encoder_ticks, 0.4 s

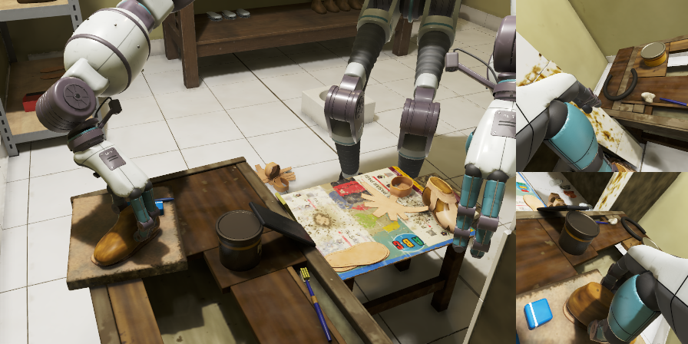R joints 89 38 -59 50 102 -64 -80, 862 -336 472, 1 1 -100, 28 96 1, 42, tips 22 25 153, 30 87 155, 6 89 155. L joints 56 17 -8 107 13 -86 12, 785 240 623, 0 0 -100, -100 0 0, 119, tips 21 13 152, 30 -130 154, 6 -130 154. Torso joints 252. Camera 1430 176 1072, -76 -33 -55, -40 92 0
3057,2477,1377,2619,3210,1326,1132,42,22,25,153,30,87,155,6,89,155,2690,2240,1958,3266,2200,1065,2187,119,21,13,152,30,-130,154,6,-130,154,252

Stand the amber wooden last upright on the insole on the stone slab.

3055,2473,1377,2613,3205,1330,1128,27,22,44,149,29,75,151,6,81,152,2690,2240,1958,3266,2200,1065,2187,119,21,13,152,30,-130,154,6,-130,154,252
